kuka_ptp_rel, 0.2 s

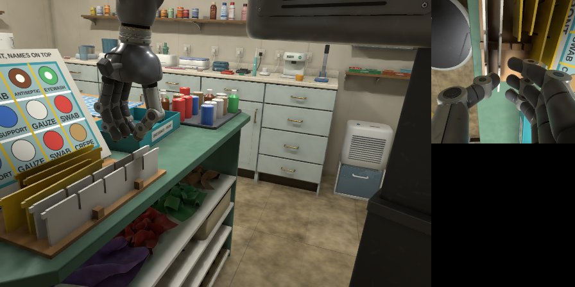R joints -17 39 11 132 -61 10 58, 418 185 921, 9 3 -100, 92 39 9, 10, tips 0 -17 176, 30 15 178, 0 15 178, -30 15 178. Torso joints 912. Base. Camera -130 513 1109, 64 -69 -33, -72 -69 5

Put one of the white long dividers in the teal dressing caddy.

PTP_REL {A1 -2.97, A2 1.73, A3 -3.41, A4 -0.59, A5 -0.53, A6 -2.71, A7 2.36}
